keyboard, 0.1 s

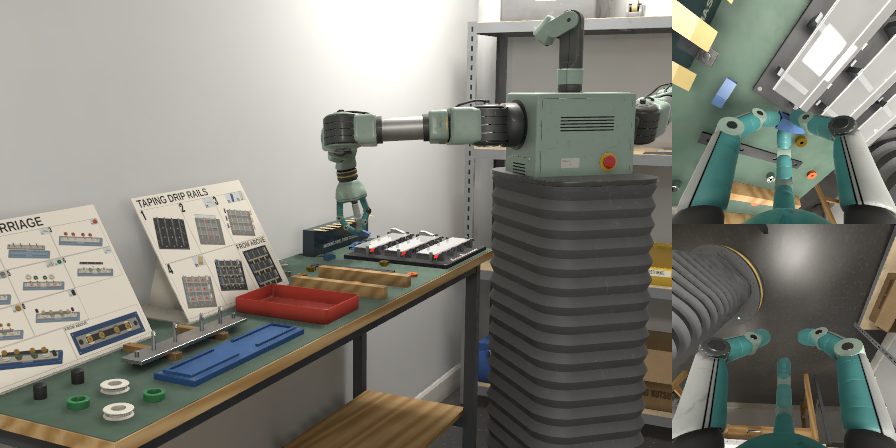R 759 387 2721, 2 100 -6, 86 2 51, 37, tips 0 -27 146, 23 14 147, -23 13 146. L 61 426 2553, 18 98 8, 75 -19 64, 15, tips 0 16 145, 12 -7 145, -14 -8 146. Base. Camera 505, 0 16 99, 100 0 0

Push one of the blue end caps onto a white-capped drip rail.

L> a1 f10 w1 e1 x15
